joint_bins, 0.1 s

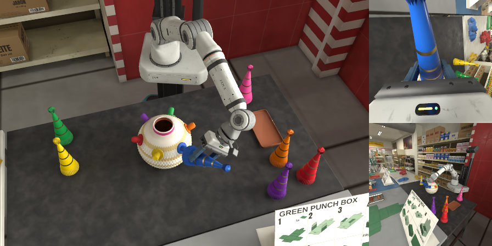R joints -28 51 59 -46 76 29, 743 192 213, 32 -62 -72, 11 -73 67, 55. Torso joints 458. Base. Camera 1399 169 1290, -61 -3 -79, -7 100 1

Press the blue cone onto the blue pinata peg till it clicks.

127 127 132 130 128 122 104 128 128 128 128
